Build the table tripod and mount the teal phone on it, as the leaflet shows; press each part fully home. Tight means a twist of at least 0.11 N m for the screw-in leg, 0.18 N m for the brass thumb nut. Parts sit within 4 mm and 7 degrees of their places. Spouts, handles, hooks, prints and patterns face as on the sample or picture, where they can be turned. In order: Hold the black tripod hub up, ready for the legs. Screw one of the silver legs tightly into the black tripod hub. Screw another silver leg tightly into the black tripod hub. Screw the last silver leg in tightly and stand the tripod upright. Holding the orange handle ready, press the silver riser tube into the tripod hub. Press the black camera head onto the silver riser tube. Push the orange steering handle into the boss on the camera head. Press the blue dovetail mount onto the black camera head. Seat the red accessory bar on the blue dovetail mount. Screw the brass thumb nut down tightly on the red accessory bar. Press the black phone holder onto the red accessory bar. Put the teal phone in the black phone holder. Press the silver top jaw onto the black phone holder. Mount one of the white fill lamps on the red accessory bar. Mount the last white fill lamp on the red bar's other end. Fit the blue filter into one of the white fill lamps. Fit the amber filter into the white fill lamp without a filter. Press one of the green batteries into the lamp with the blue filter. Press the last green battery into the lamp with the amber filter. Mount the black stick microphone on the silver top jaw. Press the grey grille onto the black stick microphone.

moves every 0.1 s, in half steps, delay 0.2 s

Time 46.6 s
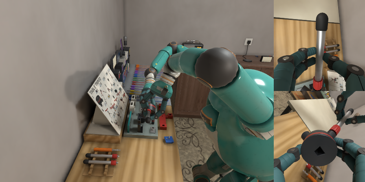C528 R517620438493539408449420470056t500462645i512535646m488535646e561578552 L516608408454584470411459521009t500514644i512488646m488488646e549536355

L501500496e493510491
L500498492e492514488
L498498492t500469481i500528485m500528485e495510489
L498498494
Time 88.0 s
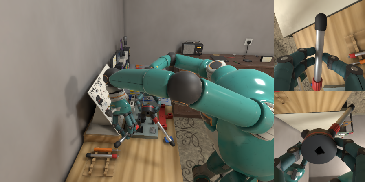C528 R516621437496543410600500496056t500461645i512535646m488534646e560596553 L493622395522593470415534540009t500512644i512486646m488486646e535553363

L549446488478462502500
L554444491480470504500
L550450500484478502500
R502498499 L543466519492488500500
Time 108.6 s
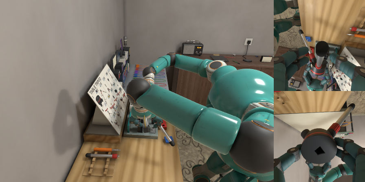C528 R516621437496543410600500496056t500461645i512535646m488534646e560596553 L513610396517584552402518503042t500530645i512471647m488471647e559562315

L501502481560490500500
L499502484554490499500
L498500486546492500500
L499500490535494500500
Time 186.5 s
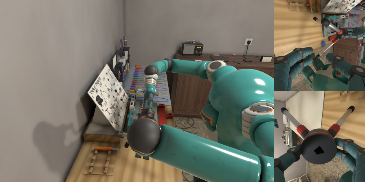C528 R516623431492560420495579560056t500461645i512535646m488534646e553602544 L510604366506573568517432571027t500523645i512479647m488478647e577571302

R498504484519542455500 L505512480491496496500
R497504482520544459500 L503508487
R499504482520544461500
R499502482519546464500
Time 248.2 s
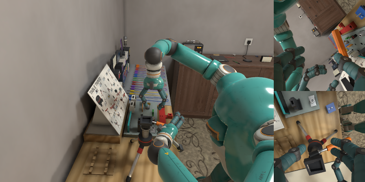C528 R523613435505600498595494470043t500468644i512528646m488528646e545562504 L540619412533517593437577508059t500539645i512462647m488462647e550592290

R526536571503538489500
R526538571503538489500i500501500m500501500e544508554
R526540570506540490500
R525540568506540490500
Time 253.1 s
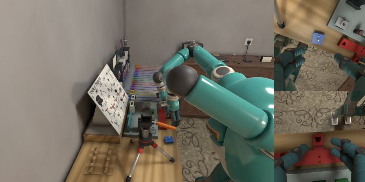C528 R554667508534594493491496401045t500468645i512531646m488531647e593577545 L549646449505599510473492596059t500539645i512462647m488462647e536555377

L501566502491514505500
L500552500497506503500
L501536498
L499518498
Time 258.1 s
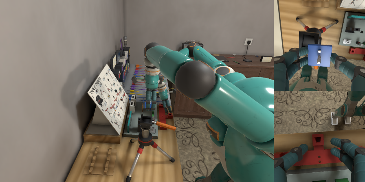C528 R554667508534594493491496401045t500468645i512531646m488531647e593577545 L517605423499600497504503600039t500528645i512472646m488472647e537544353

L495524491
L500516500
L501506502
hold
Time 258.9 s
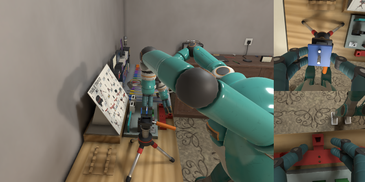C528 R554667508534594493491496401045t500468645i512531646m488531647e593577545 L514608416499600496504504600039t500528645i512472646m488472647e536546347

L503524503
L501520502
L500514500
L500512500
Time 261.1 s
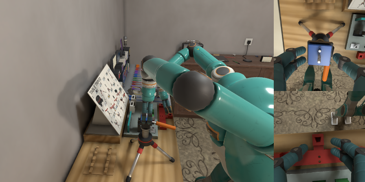C528 R554667508534594493491496401045t500468645i512531646m488531647e593577545 L514616417497600497506503600057t500538645i512464647m488463647e535548347

hold
L500492500
L500486500t500496500i500504500m500504500
L502488499503502497500t500488500i500512500m500512500
L501496498505502496500t500488500i500512500m500512500
L499500498505502496500t500488500i500512500m500512500
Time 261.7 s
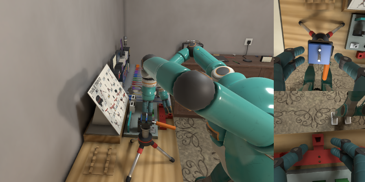C528 R554667508534594493491496401045t500468645i512531646m488531647e593577545 L514615417497600497506503600060t500539646i512462647m488462647e535547347

Lt500487500i500512500m500513500
L500500500500500500500t500488500i500512500m500513500
Lt500490497i500507498m500508498
Lt500478490i500517493m500518493
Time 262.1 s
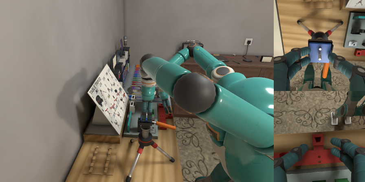C528 R554667508534594493491496401045t500468645i512531646m488531647e593577545 L514614417500600500507500600031t500524646i512476647m488476647e535548345

Lt500466481i500527488m500527487
Lt500464479i500529487m500529486
L500506500
L500510500m500530486
L500514500t500464479
L500520500
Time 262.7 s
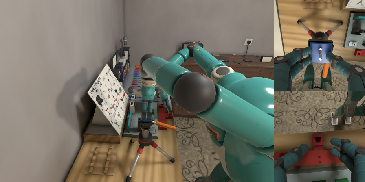C528 R554667508534594493491496401045t500468645i512531646m488531647e593577545 L514614417499600500507500600027t500522646i512478647m488478647e535548345

L500524500
L500528500
L500532500
L500536500
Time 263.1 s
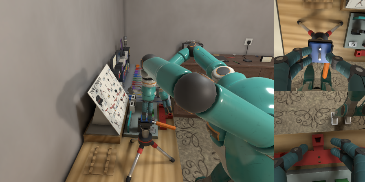C528 R555667508534594493491496401045t500468645i512531646m488531647e593577545 L514615417499600500507500600027t500521645i512477647m488477647e535548345

L498500501500500500500
L500500500499500498500
hold
hold
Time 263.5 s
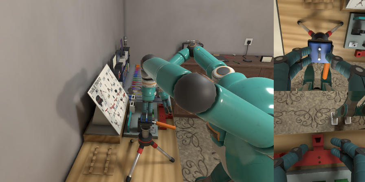C528 R555667508534594493491496401045t500468645i512531646m488531647e593578545 L514615417499600499507501600027t500521645i512477647m488477647e535548346

hold
R500502500
R500504500
R504520501
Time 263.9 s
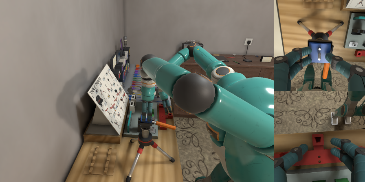C528 R554667508534594493491496401045t500468645i512531646m488531647e593577545 L514615417499600499507501600027t500521645i512476647m488476647e535549345

R507538502
R511546501
R514544498
R514536498
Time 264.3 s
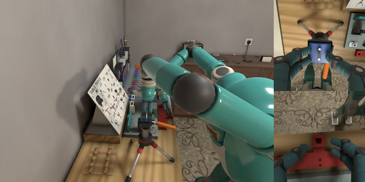C528 R555672508534594493491496401045t500468645i512531646m488531647e592579545 L514615417499600499507501600027t500521645i512477647m488477647e535548345

R512528499
R508516498
hold
hold
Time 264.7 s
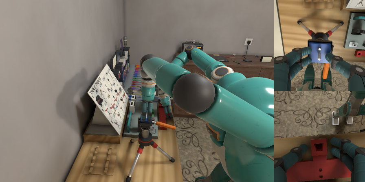C528 R558679508534594493491496401045t500468645i512531646m488531647e590581545 L514615417499600499507501600027t500521645i512476647m488476647e535548345

hold
R498498501500498500500 L502482499t500469484i500527489m500528489
R498496501 L501462498502498499500t500486494i500512495m500513495
L500450485508486500500t500508500i500494499m500494499
Rt500504500i500496500m500496500 L501458468513472501500t500516500i500488499m500488499
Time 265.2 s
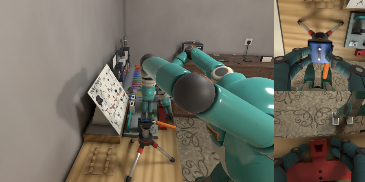C528 R558679508534594493492496400045t500468645i512531646m488531647e590582545 L514613417499600499507501600027t500521645i512476647m488477647e535548345

Rt500505500i500495500m500495500 L500476463518456499500t500518501i500485500m500485500
Rm500495500 L500498465522446496500t500512501i500490500m500490500
Rt500505500i500495500m500495500 L498508469523442493500i500496500e520500432
Rt500505500i500495500m500495500 L499508475525442493500e523500435
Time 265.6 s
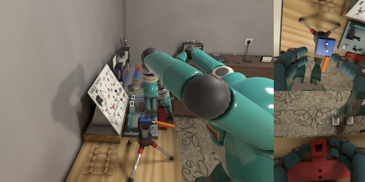C528 R558679508534594493492496400038t500472645i512527646m488527647e590581545 L514606411499600510482490598052t500535645i512466646m488466647e538545336

Rm500495500 L500506479524444491500e522506438
Rt500505500i500495500m500495500 L502508477525444487500e521512442
Rt500499500i500495500m500495500 L500508477524444483500e523512443
Rt500506498i500496499m500496499 L500508479526444482500e524514445
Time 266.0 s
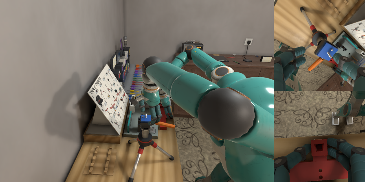C528 R558679508534594493492496400029t500476645i512523646m488522647e590581545 L514607406497596527443476578056t500537645i512464646m488464646e543546322

Rt500520492i500486495m500486495 L501506481526446480500e525514447
Rt500533484i500478490m500477490 L501506481525446478500
Rt500535481i500474488m500473488 L500510479526448474500
R500498500t500535481i500473488 L500510479527450471500
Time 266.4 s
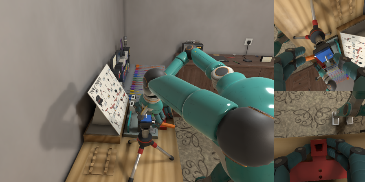C528 R558679508534594493492496400025t500477645i512520646m488520646e590581545 L514608402496590544413475543056t500537645i512464646m488464646e548549310

R500480500m500473488 L500508479527450470500
R499458498t500534482 L501508481526452468500
R497432490 L501508481526454466500
R495412481 L500508479527456463500
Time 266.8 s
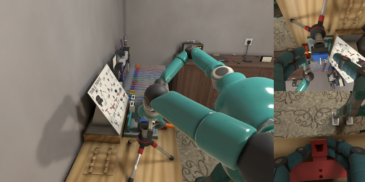C528 R558676508534594493492496400024t500479644i512520646m488520646e591581545 L514610398495581559400491504056t500537645i512464646m488464646e553554300

R492406463499500502500 L500510479527458463500
R489412445 L501510481526458461500
R486416435499500502500 L501510481525460457500
R484422430497500505500 L501510481527462457500
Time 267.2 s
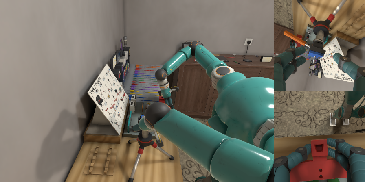C528 R557658502533594492492495400024t500479644i512520646m488520646e595576545 L514612394494569572406521473056t500537645i512464646m488464646e559559292

R485426425497500505500 L499508482527466455500
R486428421497500503500e453486480 L501508481528468453500
R483432419497500505500e447480475 L499508482528468453500e520518482
R483432418 L501510481528470451500
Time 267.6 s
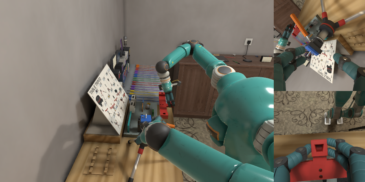C528 R554641486530595491492493401024t500479644i512520646m488520646e590573544 L514613390494556583429556457056t500537645i512464646m488464646e564564286

R483432418497500505500 L501508483528474451500
R482436416497500505500 L501510481527476449500
R482438414497500505500 L499508482529478448500
R482438414497500505500 L499508482528480446500
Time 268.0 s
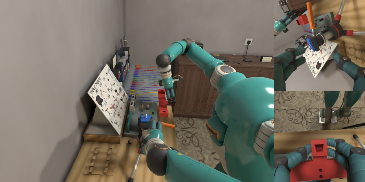C528 R550627469527596490492492401024t500479644i512520646m488520646e578569538 L514615387493541591465585460056t500537645i512464646m488464646e568568282

R482438414497500505500e442466444 L501510481528484446500
R481440412497500505500 L501508483528486444500
R483442411497500505500 L499510482528488444500
R483444411497500505500 L499510482528492444500
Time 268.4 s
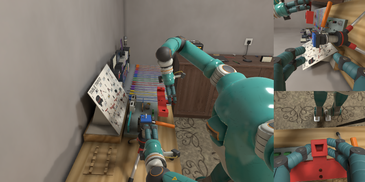C528 R546614450524597489493490401024t500479644i512520646m488520646e564564527 L514617383493524597507597477056t500537645i512464646m488464646e569573280

R481448412 L499510484528494444500
R481454412499500502500e464466423 L499510484527496442500e486514502
R485474425e475468434 L501510481527498442500e483512507
R488498443e484478452 L501510483528502444500
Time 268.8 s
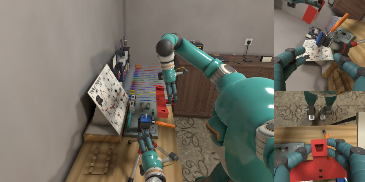C528 R542602431521597488493489401024t500479644i512520646m488520646e553557511 L514618379494506600548588497056t500537645i512464646m488464646e568577280

R494518471e492494477 L499510484528504444500
R497526490 L499512484527506442500
R500518500 L499512482526508445500
R500504500499500502500 L501510481527512447500
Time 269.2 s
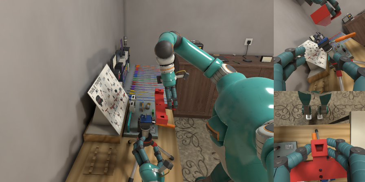C528 R540603420521597488493489401024t500479644i512520646m488520646e549552500 L514620375494489599580559512056t500537645i512464646m488464646e565580281

L500512477525514449500
Rm500472487 L499514475524514452500
L498514478520512461500e479518512
L499512482515510473500
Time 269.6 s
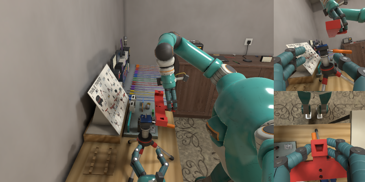C528 R540604420520597488493489401024t500479644i512520646m488520646e548553500 L513622370495472596597521511056t500537645i512464646m488464646e561585283

L498502501506506486500
L499496517
L499494519
L500498508
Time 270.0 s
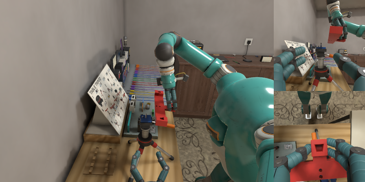C528 R540604420520597487493489401024t500479644i512520646m488520646e548553500 L513624368495465594600502506056t500537645i512464646m488464646e557588284

hold
hold
R488500495501498498500
R475502493503498495500
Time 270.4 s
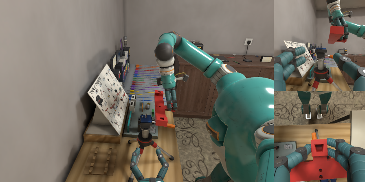C528 R540604420520597488493489401024t500479644i512520646m488520646e548553500 L513623370495465594600502506056t500537645i512464646m488464646e557588285

R466504489503498495500
R463504488505496495500
R465502487505496495500
R465502487505496495500
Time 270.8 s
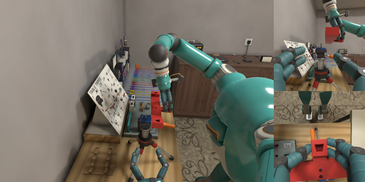C528 R535605419524597490495491401024t500479644i512520646m488520646e546554497 L513623370495465594600502506056t500537645i512464646m488464646e557588285

R466502489505496495500
R468502488503496495500
R477504492501498498500
R486506496502498499500
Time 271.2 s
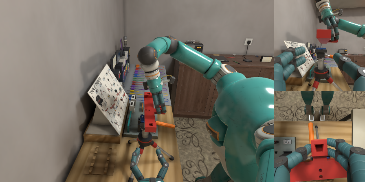C528 R528605416529596494497494400024t500479644i512520646m488520646e542556489 L513623370495465594600503506056t500537645i512464646m488464646e557588285

R493508498
R498510499500500500500
R500512500
R500512500
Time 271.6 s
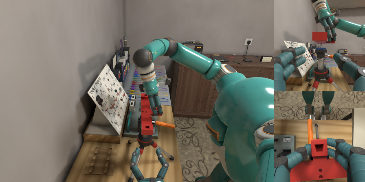C528 R525607415530595495499495400024t500479644i512520646m488520646e540558486 L513623370495465594600503506056t500537645i512464646m488464646e557588285

hold
R500502500
hold
hold
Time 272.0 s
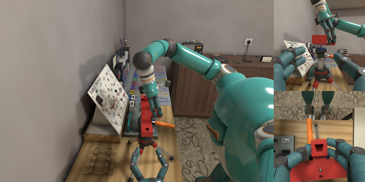C528 R525609415530595495498495400024t500479644i512520646m488520646e540559486 L513623370495465594600503506056t500537645i512464646m488464646e557588285

hold
R500502500
R500506500t500533483
R500510500
R500510500
R500510500
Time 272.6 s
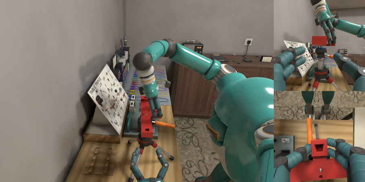C528 R525610415530595495498495400024t500479644i512520646m488520646e540559486 L513623370495465594600503506056t500537645i512464646m488464646e557588285

R498510501
R498512501
R500512500
R500498500
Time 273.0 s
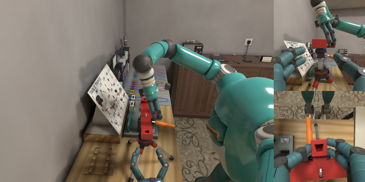C528 R525612415530595495498495400024t500479644i512520646m488520646e540560486 L513623370495465594600503506056t500537645i512464646m488464646e557588285

R498496501
hold
hold
hold
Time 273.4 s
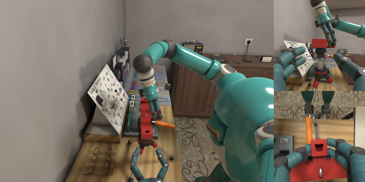C528 R525612415530595495498495400024t500479644i512520646m488520646e539560486 L513623370495465594600502506056t500537645i512464646m488464646e557588285

hold
R499500502
R499500502502500499500
R499500502
Rt500526489i500479492m500478491
Rt500509497i500493498m500492498
Rt500499500i500501500m500501500
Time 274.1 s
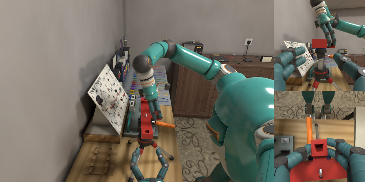C528 R525612415531595495499496400024t500479644i512520646m488520646e539560486 L513623370495465594600503506056t500537645i512464646m488464646e557588285

Rt500498500i500502500m500502500
Rt500497500i500503500m500503500
Rt500496500i500504500m500503500
Rt500491500i500509500m500509500
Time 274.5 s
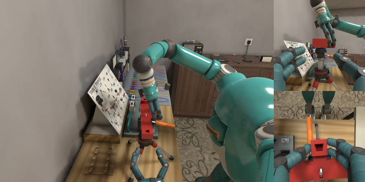C528 R525612415531595495499496400028t500476645i512522646m488522647e539560486 L513623370495465594600503506056t500537645i512464646m488464646e557588285

Rt500494500i500507500m500507500
R500500500
Rm500502500
hold
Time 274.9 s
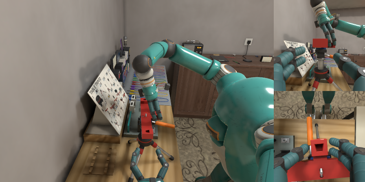C528 R525612415530595496498496400042t500469645i512529646m488529647e539560486 L513623370495465594600503506056t500537645i512464646m488464646e557588285

hold
R500480500
R501460504t500503500i500496500m500496500
R500450531498496501500t500504500m500495500e522462519
R501456562496490501500i500496500e531462545
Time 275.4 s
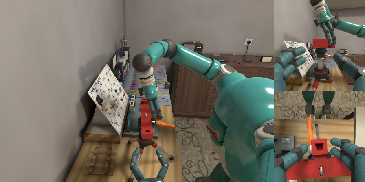C528 R525610416531595495498496400044t500469645i512530646m488530647e540560486 L513623370495465594600502506056t500537645i512464646m488464646e557588285

R501472585495482504500t500503500e532484568
R499490592493472504500t500512497i500491498m500491498
R498500588491464505500t500503500i500498500m500497500
R498506580490460507500t500509498i500492498m500492498 L501500502
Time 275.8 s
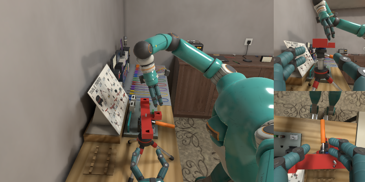C528 R525602429529596495508493401036t500473645i512526646m488526647e545554495 L513623370495465594600503506056t500537645i512464646m488464646e557588285

R500510573490458507500t500495502i500503501m500504501 L501492516
R500512573490454507500 L501482533498500499500
R499516571490454507500 L500478544
R499516569490454507500 L500478544
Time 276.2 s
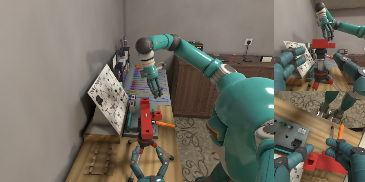C528 R525603446526597496538486409026t500478644i512522645m488521646e551558509 L513622373495465594600502506056t500537645i512464646m488464646e557588285

R499518569491454507500 L501480539499500498500
R501522568491452507500t500499500 L500484531
R500524566491452507500 L501486525
R500524566491454507500 L502490520498500499500
